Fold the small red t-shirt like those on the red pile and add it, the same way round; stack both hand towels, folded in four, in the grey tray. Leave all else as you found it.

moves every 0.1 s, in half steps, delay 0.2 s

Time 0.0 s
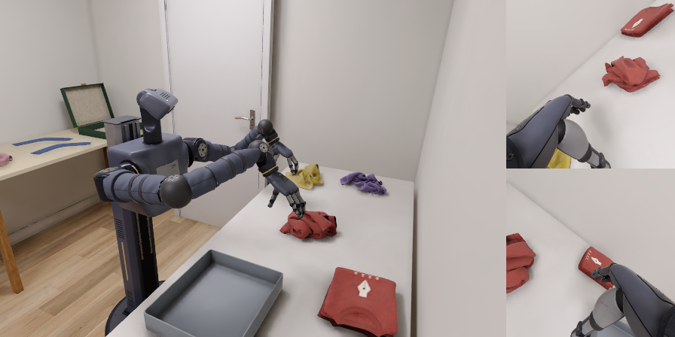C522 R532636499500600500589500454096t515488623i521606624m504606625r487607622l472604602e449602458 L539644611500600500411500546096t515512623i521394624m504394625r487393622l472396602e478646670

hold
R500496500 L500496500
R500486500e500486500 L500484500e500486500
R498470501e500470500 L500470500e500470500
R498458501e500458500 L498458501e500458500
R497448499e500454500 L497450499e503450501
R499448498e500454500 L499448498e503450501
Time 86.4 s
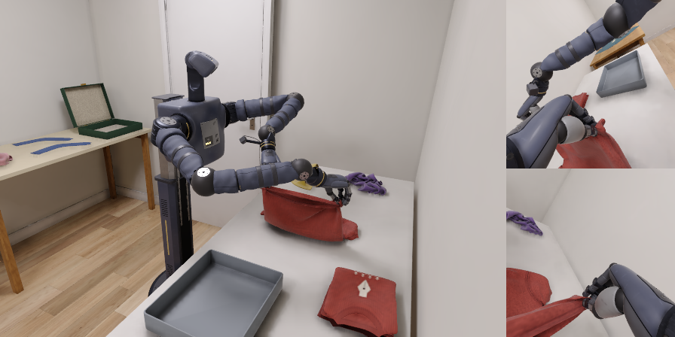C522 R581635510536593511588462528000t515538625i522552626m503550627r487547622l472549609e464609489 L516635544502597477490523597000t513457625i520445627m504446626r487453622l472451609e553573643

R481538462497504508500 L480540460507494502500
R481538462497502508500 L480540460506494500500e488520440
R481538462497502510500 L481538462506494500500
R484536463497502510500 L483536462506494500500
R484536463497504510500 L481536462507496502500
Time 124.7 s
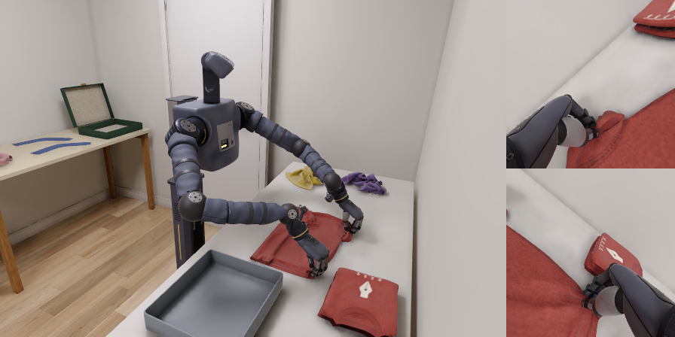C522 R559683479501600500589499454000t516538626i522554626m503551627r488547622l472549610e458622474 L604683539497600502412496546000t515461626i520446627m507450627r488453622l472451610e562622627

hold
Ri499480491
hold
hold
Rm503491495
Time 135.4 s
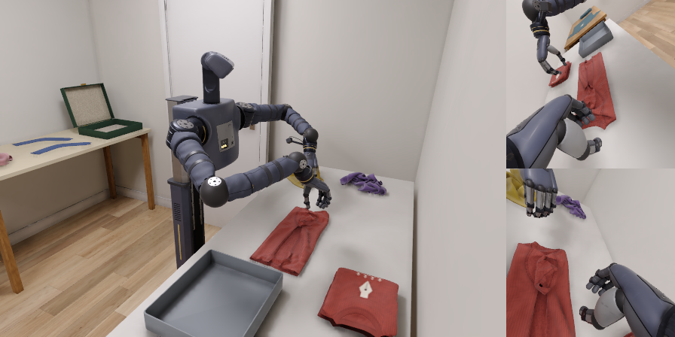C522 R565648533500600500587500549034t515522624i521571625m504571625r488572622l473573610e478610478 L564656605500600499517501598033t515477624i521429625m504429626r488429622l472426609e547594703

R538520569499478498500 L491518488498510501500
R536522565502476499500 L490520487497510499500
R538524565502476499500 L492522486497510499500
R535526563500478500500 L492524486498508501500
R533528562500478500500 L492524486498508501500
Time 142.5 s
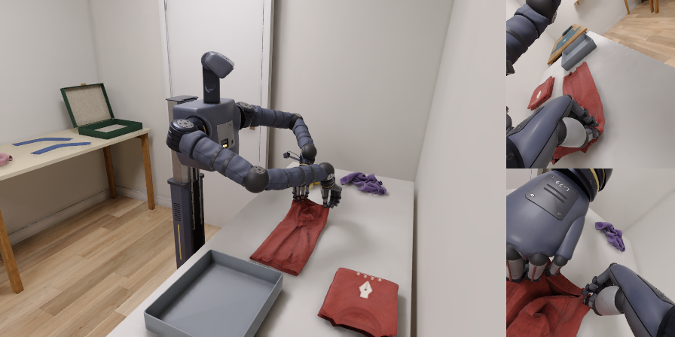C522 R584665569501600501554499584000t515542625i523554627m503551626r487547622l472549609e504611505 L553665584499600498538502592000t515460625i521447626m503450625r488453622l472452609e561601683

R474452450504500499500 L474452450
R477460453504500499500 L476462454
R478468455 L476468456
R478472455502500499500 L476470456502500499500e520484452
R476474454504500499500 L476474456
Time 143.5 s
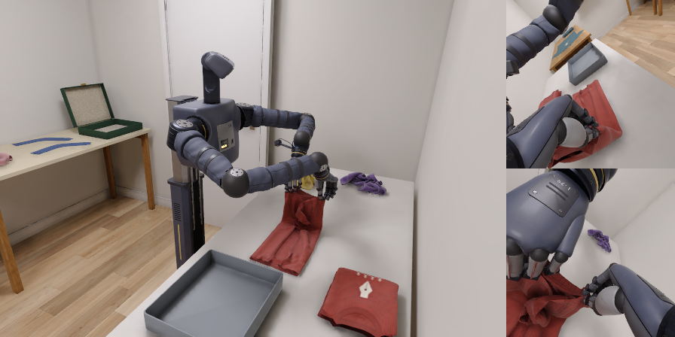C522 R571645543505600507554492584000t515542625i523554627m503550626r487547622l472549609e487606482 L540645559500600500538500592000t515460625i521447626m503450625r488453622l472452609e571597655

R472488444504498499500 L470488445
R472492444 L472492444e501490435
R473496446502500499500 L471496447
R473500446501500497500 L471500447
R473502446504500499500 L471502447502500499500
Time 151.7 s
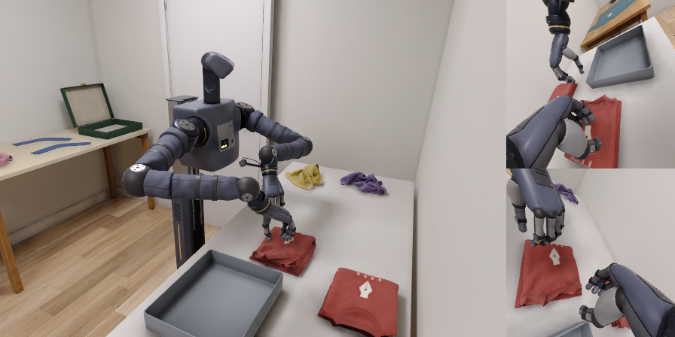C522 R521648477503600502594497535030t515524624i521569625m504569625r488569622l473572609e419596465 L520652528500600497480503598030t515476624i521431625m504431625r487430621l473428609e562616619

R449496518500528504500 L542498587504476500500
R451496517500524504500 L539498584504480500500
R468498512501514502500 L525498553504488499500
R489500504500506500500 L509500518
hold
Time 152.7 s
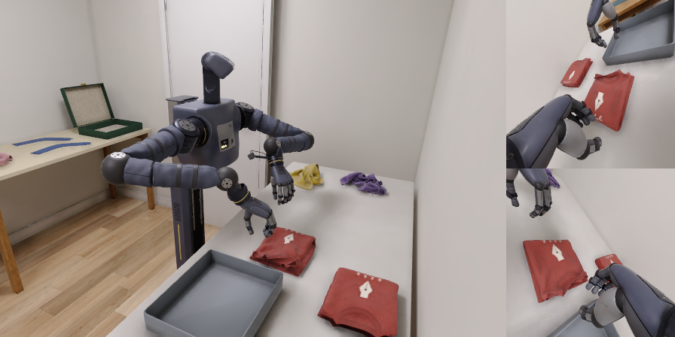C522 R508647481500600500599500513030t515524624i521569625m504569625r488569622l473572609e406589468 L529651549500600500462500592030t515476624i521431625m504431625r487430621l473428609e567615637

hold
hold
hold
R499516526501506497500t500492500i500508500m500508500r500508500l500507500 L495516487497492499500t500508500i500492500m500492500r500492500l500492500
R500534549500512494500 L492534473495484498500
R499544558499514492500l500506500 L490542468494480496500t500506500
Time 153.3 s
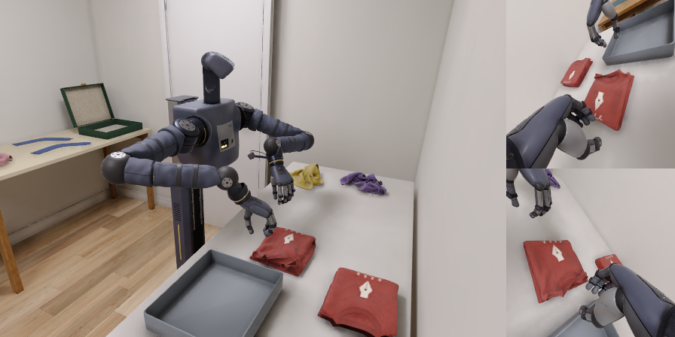C522 R509647481500600500599500512031t515524624i521569625m504569625r488570622l473572609e406589468 L530652549500600500461501592031t515476624i521430625m504431625r487430621l473428609e566616636

R498542555499514492500 L492540469492480495500
R498540550501514491500 L494538472492482495500e480530471
R500538545501514491500 L493538477494482496500e481526473
R500538539500514494500 L494536479494482496500
R500538532499514492500 L495534482492482495500
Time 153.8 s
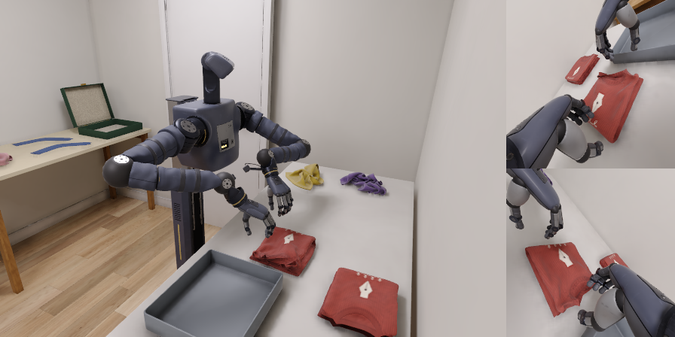C522 R509658496508600499600492500046t515516624i521577625m504577625r488577622l473579609e408593468 L528662540505600494446508584046t515484624i521423625m504423625r487422621l473421609e561625628

R498538522501514491500 L496534489492482495500
R499536513501512491500 L496532495494482496500
R500536506500508496500 L497530497497488497500
R501536502 L499530498
R500536500 L502528499
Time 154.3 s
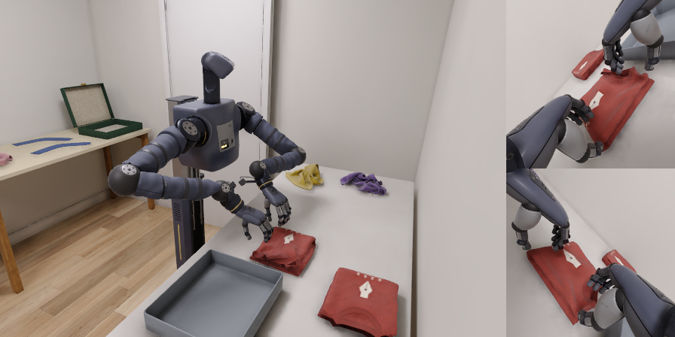C522 R509668502515599499598485488046t515516624i521577625m504577625r488577622l473579609e411600468 L526672537510599489434514573046t515484624i521423625m504423625r487422621l473421609e555633625

R500536500 L501528502e498504505
R500534500 L499526503
R500532500 L500524500
R500534500 L500524500
R500530500 L500520500
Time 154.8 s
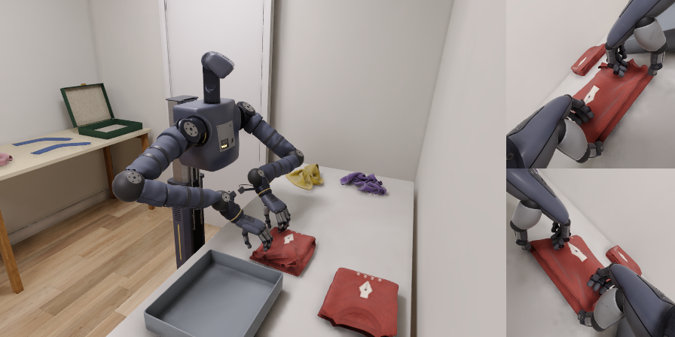C522 R509677502514599499598485487046t515516624i521577625m504577625r488577622l473579609e413604468 L527679537510599489433515573046t515484624i521423625m504423625r487422621l473421609e553635626

R500520500 L500514500
hold
hold
hold
Lt501500500
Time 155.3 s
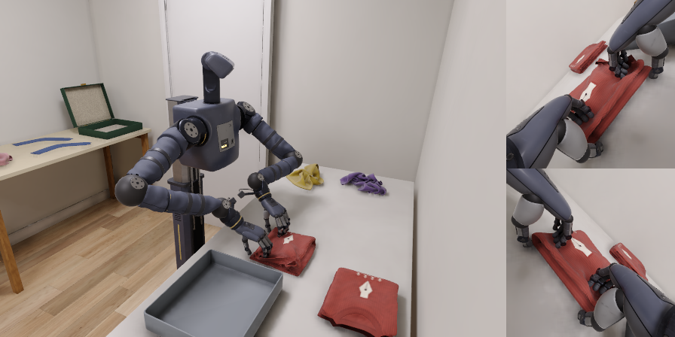C522 R509683502515599498598485487046t515516624i521577625m504577625r488577622l473579609e414607468 L527683537510599489433515573046t515483624i521422625m504423625r487422621l473421609e552636626

hold
R499502498
hold
Rm500501501
Lt501501500
hold
Rt500504500i500496500m500496500r500496500l500495500 Lt501496500i500504500m500504500r500504500l500505500
R502500499499500498500t500505500i500495500m500495500r500495500 Lt500495500i500505500m500505500r500505500
R504502499499500496500t500501500i500499500m500499500r500494500l500494500 L503500497497500499500
R504502499499500496500t500508499i500496499m500497499r500495500l500495500 L503500497497500497500t500496500i500502500m500501500r500505500l500504500
R504502499499500496500t501517497i499492499m500495499r500496500 L504502499497500497500t501489498i500506499m500503499r500505500l500504500
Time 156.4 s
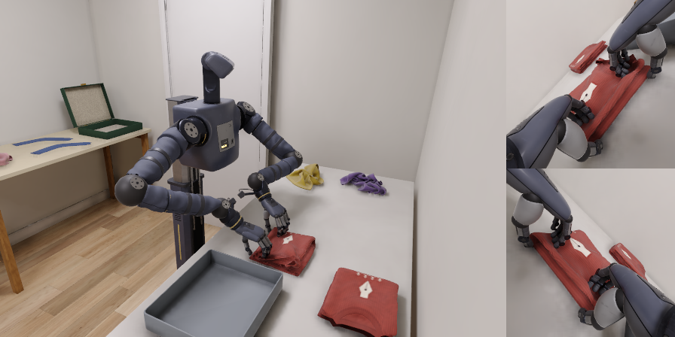C522 R509683502516599498598484487039t515520624i521574625m504574626r488573622l472574609e413607468 L527683536511599488433516573038t515479624i521427625m504427625r487427621l473425609e552636626

R506502500500500494500t502525493i499487497m500493498 L503502497497500497500t500496500i500505500m500505500r500505500l500505500
R506500500500500494500t502527491i499485497m500491498r500497500l500497500 L503500497494500496500t499497500
R504500500500500494500t502519493i500487497m500491498r500495500l500495500e504498499 L503500497494500496500i500503501m500504501
R503500501500500494500i500490498m500493499r500495500l500495500 L504502499496500495500t500491498i500504499m500501499r500503500l500503500
R504500499499500492500t501511496i500488497m500493499r500495500l500495500 L504502499493500494500t502479494i500511497m500505498r500504500l500504500
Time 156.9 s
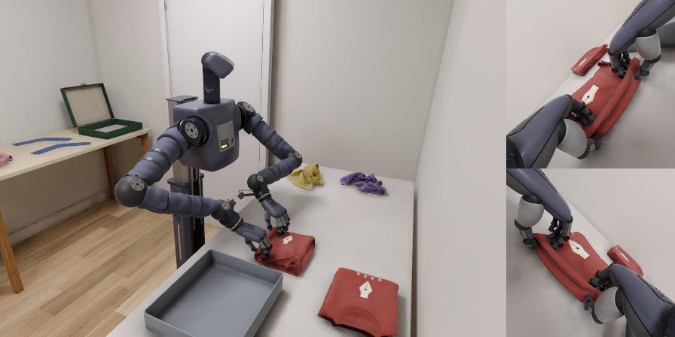C522 R510683502521598497597479487005t517544619i520563624m504565623r488566622l472569609e413607469 L528682535514598484434521572027t515474624i521432625m504432625r487433621l472431609e552637627

R502502499498500490500t501513495i500487496m500493499r500495500l500495500 L501500497493500492500t503470489i500515495m500508497r500504500l500504500
R502502499498500488500t501514494i500486496m500493498 L501500497493500492500r500503500
R502502499499500487500t501515494m501493498r500496500l500496500 L501502497491500493500i499511497m500506499r500503500l500503500e501500502
R504502499500500489500t501515493i499485495m501493498 L502504499491500493500i499512496r500503500l500503500
R504502499498500490500t501516493i499484495m500492498r500497500l500498500 L504502499493500492500t502485493i499513496m500506499r500503500l500503500
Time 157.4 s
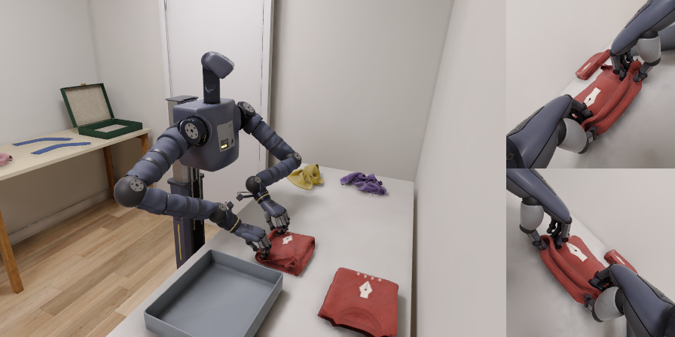C522 R512683502531595496594469488003t517544620i521563625m504561624r488560622l472561609e412608469 L528683534521595477436532570003t516456620i521439624m504438624r487438622l472436609e552638627

R504502500498500490500r500497500l500498500 L502502499493500494500t502484493i500514496r500503500l500503500
R503502501498500490500t501517492i499483494m500492497 L501502497491500493500t502483492m500506498r500503500
R504502499498500488500t501518492i499482494m501491497r500497499l500498500 L503502497491500493500t502482492i499515495m501507498r500503500l500502500
R504504499498500490500 L504502499493500494500r500503500l500502500
R502504499500500494500 L502502499496500495500
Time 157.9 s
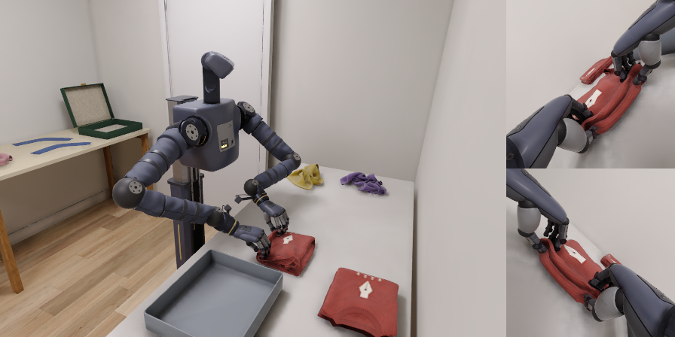C522 R513683501539592495591460488002t517544620i521562626m504560625r488557622l472558609e410610470 L529683534527592470438540568002t517456620i521439625m504439624r487441622l472440609e551639628

Rt501519491i499481493m500491496r500497500l501498500 Lt502481491i499516494m500507497r500502500
Rm500490496 L500502500l500501500
Li500517494r500502499
hold
Rt501520491 Lt502481491m500508497
Lt502480491
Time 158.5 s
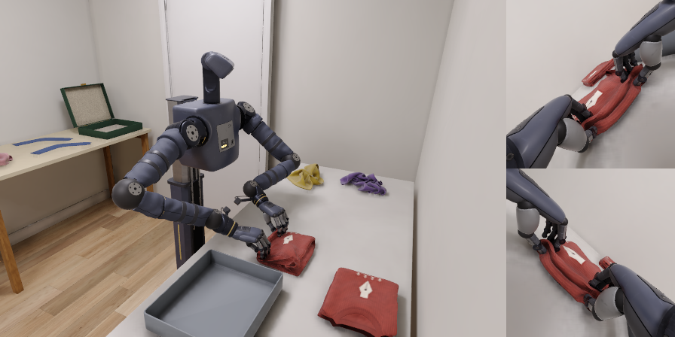C522 R513683501542591494590457489002t517544621i520562626m503560626r487555622l473556609e410611471 L529683533529590469439543567002t517456621i521439625m504440625r487443622l472442609e550640629

Ri500480493r500498499 Lr500502500l500501500
Rl500499500
Rt501520490m501490495r500497499 Lt502480490i499518493m501508497
Lr501502499
Rt501521490m501489496 Lt502479490
R500500500 L502500499
R502488499i498479492 L504488499r500502500
R504476499l500499500 L504476499m500509496l501501500
R506468498m501489495 L506468498i498519493
R504466499r500498500 L506466498e512484493
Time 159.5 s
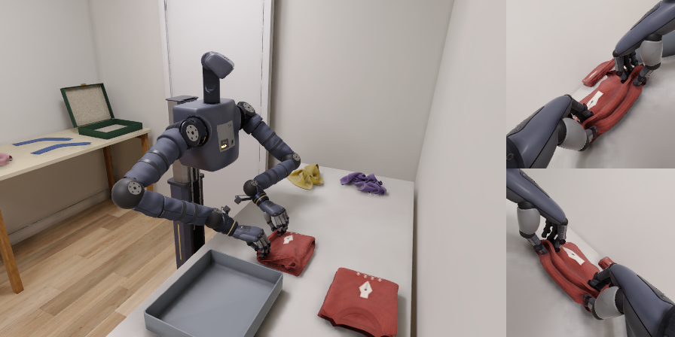C522 R513681501542591494590458488002t518544621i522562627m504559626r487554622l473555609e410609470 L530680533529591469439542567002t517456622i522438626m505440625r487445622l472443609e551639629

R504468499 L504466499e512484493
R504468499 L504468499r500502499e509486495
R505468496 L504468499e507488495
R504470499 L504470499t502478489e507488495
R502480499 L502482499
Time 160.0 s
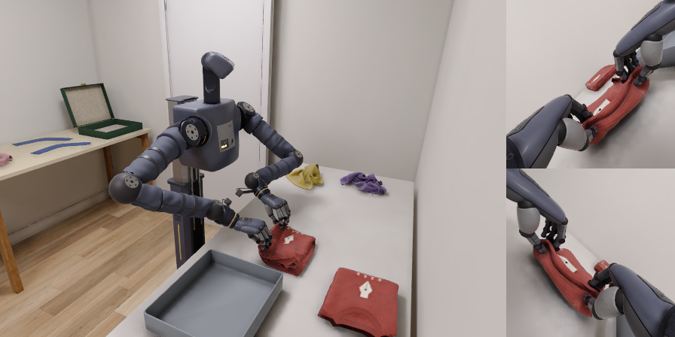C522 R514672500542591495590458488002t518544621i522562627m505559626r487553623l473554609e409604469 L531672533529591469439543567001t517456622i520439626m504441625r487446622l473444609e554635628

hold
L500500500
Ll500501500
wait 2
R500500500
R504490499499500498500 L504488499497500499500
R512470493499500492500 L511470496494500496500
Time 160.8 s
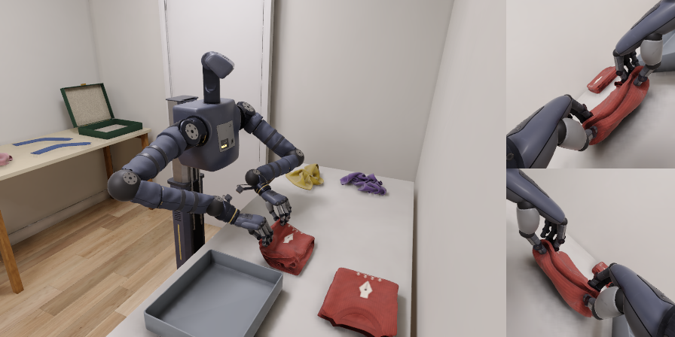C522 R515669500542591494590458489002t518544621i522562627m505559626r487553623l473554609e408603469 L531669533529591469439543567001t516456622i520439626m504441625r487446622l473445609e554634627

R517456489499500487500 L518456491493500492500m500509496
R519452488499500487500 L520452490493500492500e513480495
R520452490498500490500 L520452490491500493500e516478496
R522452489498500490500 L521454492490500491500e514478497
R522454489498500488500 L522454489490500491500
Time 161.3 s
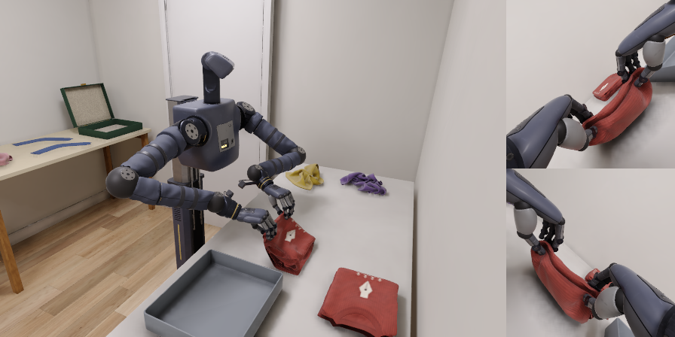C522 R519659498550587494586450489002t518544621i522562627m505559627r487553623l473554609e407600469 L536659530534587463442550564001t516456622i520438626m504441625r487446622l473445609e557630627

R523454487498500488500 L524454489491500493500
R523456487499502487500 L524456489493498492500
R523456487499504486500 L524458489492496490500
R524458489497504486500 L525458488490496491500e508480493
R525458488498504488500 L525456488490496491500
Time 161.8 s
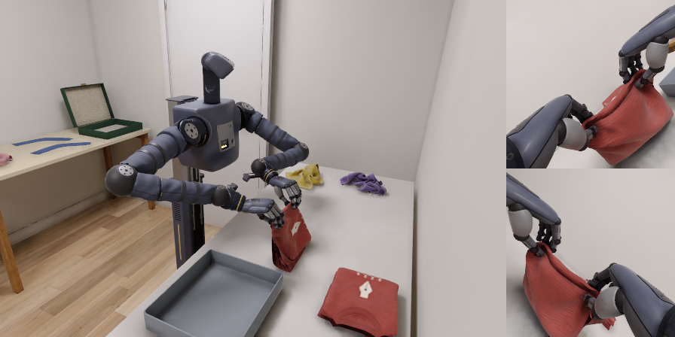C522 R526647494559580492580440489002t518544621i522563627m505559627r487553622l473554609e408599468 L542647527541580457445559559001t516456622i520438626m504440625r487446622l473445609e560626626

R527460485498506488500t501521490 L525458488492494490500
R528458485498506488500 L527460485492494490500
R527458487498504488500 L527460485491496493500i500520492
R527460487498504488500 L528460485491496493500e509480495
R529460487497504486500r501498499 L529460487490496491500e508478493
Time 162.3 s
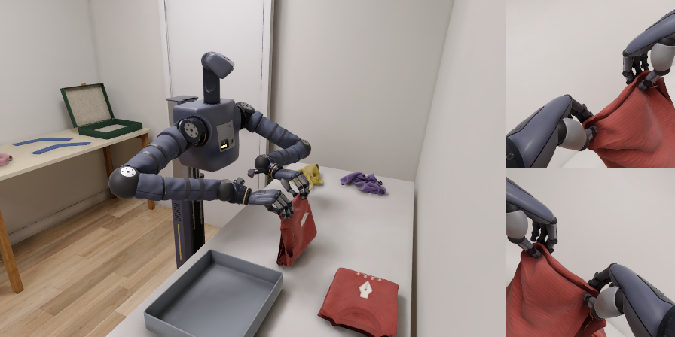C522 R533635490567573488572432487001t518545621i522563627m505560627r487553622l473554609e411600468 L550635523549573452448568551001t516456622i521438626m504440625r487446622l473445609e562621624

R530462484497506486500i498478491 L528460485490496491500
R523470487498504490500 L524470489493496492500
R511484496500502496500
L502496499
hold
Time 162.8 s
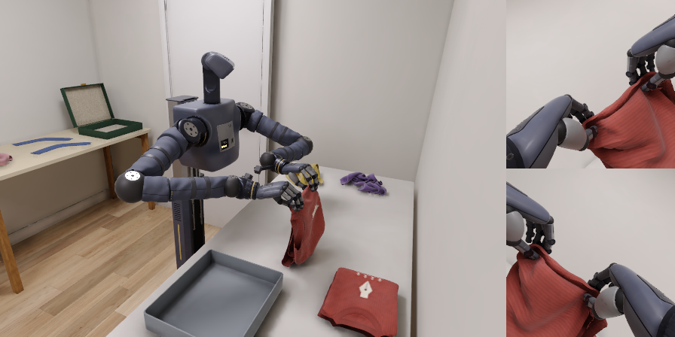C522 R540627487573567484565426486001t518545621i522563627m505560627r488553622l473554609e414603467 L556627520555567450451575545001t517456622i523439626m504440625r487446622l473445609e563618623

hold
hold
hold
R500500500 L500502500
hold
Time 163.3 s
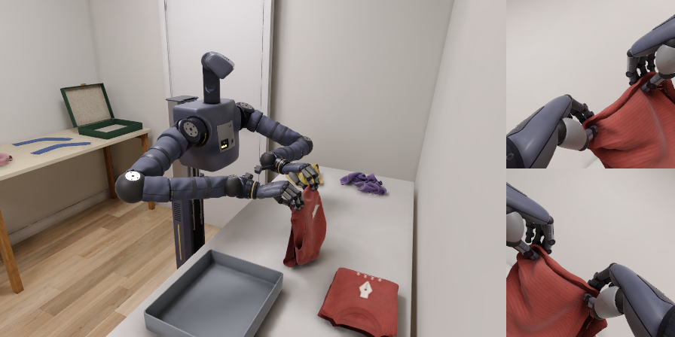C522 R539627487573567484565426485001t518545621i522563627m505560627r488553622l473554609e415603467 L556627520555567450451575545001t517456622i523439626m504440625r487446622l473445609e563617623

hold
hold
hold
hold
hold
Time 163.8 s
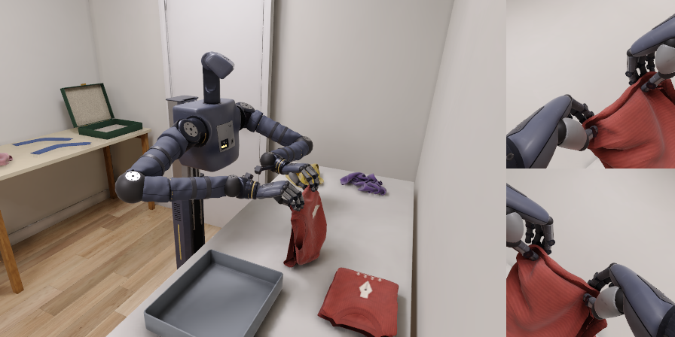C522 R539627487573567484565426485001t518545621i522563627m505560627r488553622l473554609e415603467 L556627520555567450451575545001t517456622i523439626m504440625r487446622l473445609e563618623

hold
hold
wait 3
R503496501 L503496501
R520478503 L520478503
R541458506e541504490 L540458504
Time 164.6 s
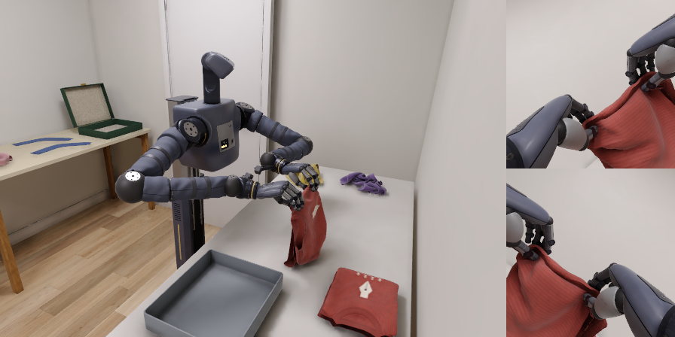C522 R540627487573567484565426485001t518545621i522563627m505560627r488553622l473554609e415603467 L556627520555567450451575545001t517456622i523439626m504440625r487446621l473445609e563618623

R553454503 L553452503
R555458502 L555460502e517466521
R552470497 L553472499e514472518
R551480493 L553480492e510478515
R558494488 L560492488
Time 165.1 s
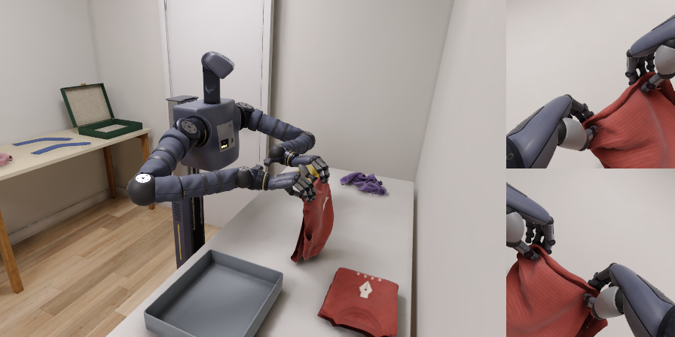C522 R551617488573567484565426486001t518545621i522563627m505560627r488553622l473554609e428605465 L568617520555567450451575545001t517456622i523439626m504440625r487446621l473445609e567610628

R565500485 L564500484
R560504483 L560506483
R544508487 L544508487500500500500
R516516496500498500500 L516516498501502502500e501496504
R489524504501496502500 L490524508503504501500e500506511
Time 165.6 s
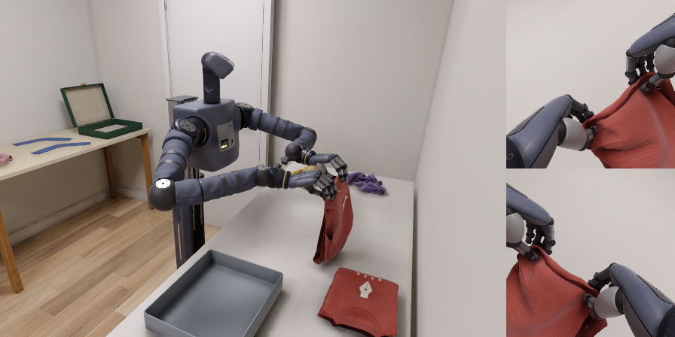C522 R567617484572567484566426485001t518545621i522563627m505560627r488553622l473554609e441609466 L583617517555567450451574545001t517456622i523439626m504440625r487446621l473445609e568608630

R469534514501496504500 L470534516503504501500e497518514
R461544522500496504500 L460544520503504503500e495524515
R459548522500496504500 L457550523504504505500e494526517
R459548520501496504500 L459548522503504503500e494526517
R460544520502496506500 L463544521504504505500e492526514
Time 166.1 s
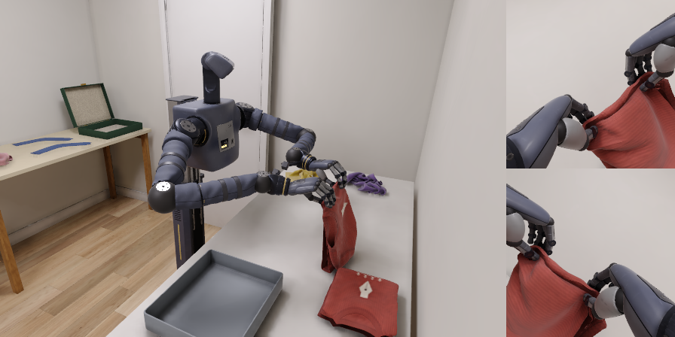C522 R562626487571569487568428488001t518545621i522563627m505560627r488553622l473554609e435612466 L578625519551569450451572549001t517456622i523439626m504440625r487446621l473445609e567612634

R464540518501498508500 L464540518504502505500e494518507
R467538519501500508500 L466538517504500505500e493516503
R467538519501500508500 L466538517507500506500
R468538517501500508500 L466538517507500506500
R466536517501500508500 L466536517507500506500
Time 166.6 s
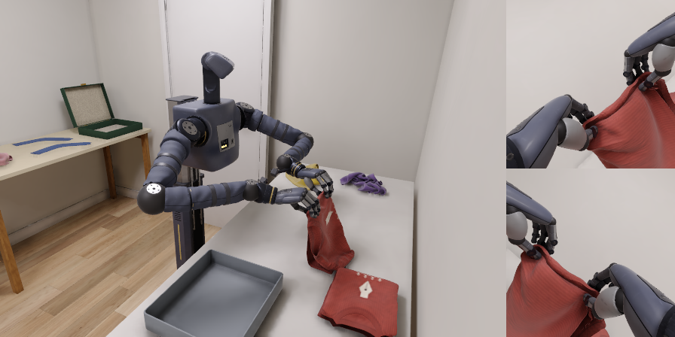C522 R552637492567574489573432488001t518545621i522563627m505560627r488553622l473554609e428613467 L568637525547573451448568552001t517456622i523439626m504440625r487446621l473445609e565618636

R466536517501500508500 L465536516507500506500
R466536517501500508500 L465536516507500506500
R468538517501500508500 L466538517506500504500e492518501
R467538519503500507500 L466538517504500505500e493516503
R467538519503500507500 L468538517505500507500i497519493
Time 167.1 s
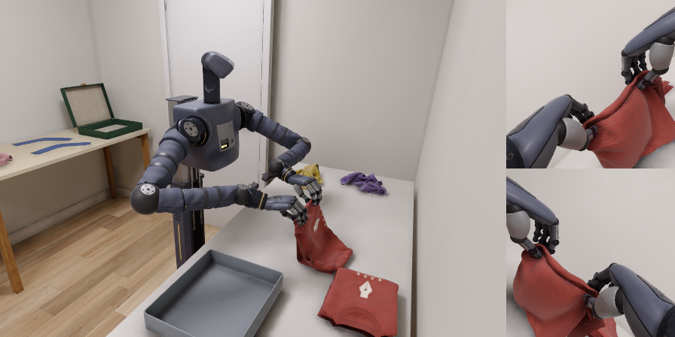C522 R542647497561579490578438487002t518545622i522563627m505559627r488553622l473554609e422613468 L559647529543579456445562556001t517456622i523439626m504440625r487446621l473445609e563624637

R466536517501500508500 L466536517507500506500
R466538517501500508500e487496501 L464538518507500506500
R464540518501500508500 L464540518507500506500i500520492m501509496r500501500
R465540520502500510500 L467542519507500506500
R465540520502500510500 L465540520507500506500e487518501
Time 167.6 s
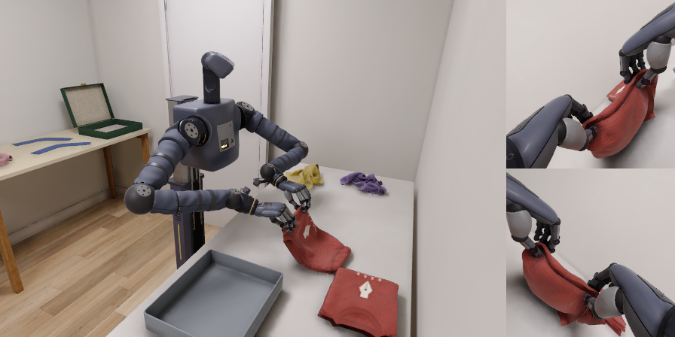C522 R533658502555583491582444486002t518544622i522562627m505559627r488553622l473554609e418613469 L550658534539583460442556559001t516456622i520439626m504441625r487447621l473445609e559630637

R465540520502500510500 L462540519507500506500e489518498
R464540518502500510500t501522489i498478492 L464540518507500508500e487520499
R466540517501500508500 L466540517507500508500e486520501
R468538517501500508500l500499500 L468536517507500506500
R469536519502498510500m500488495 L468536517507502508500
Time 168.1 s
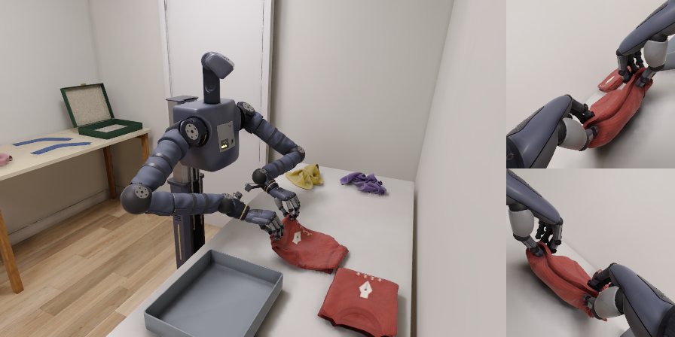C522 R523669507548588492586452486002t518544622i522562627m505559627r488553622l473554609e415615470 L540669539534588465439548562001t518456622i523440626m504441625r487447622l473445609e556635638

R470534518501496513500 L469534514509504507500
R473532515501496513500 L473532513509504507500
R475530514502496512500t501523488i498478491m500488494r500498500 L477530513507504508500
R484518508 L484518508505504507500m500509496
R494506502501498502500 L495506504
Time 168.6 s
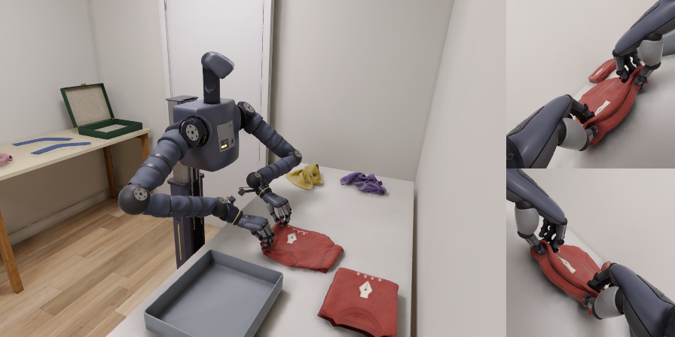C522 R514679512538592495592462487002t518544622i522562627m504558627r488552622l473553609e413616471 L531679544526592472437539568001t518456622i523440626m504441625r487447622l473445609e552639639

R500500500
Rr500499499
hold
hold
hold
R500500500501500502500 L499500503503500501500
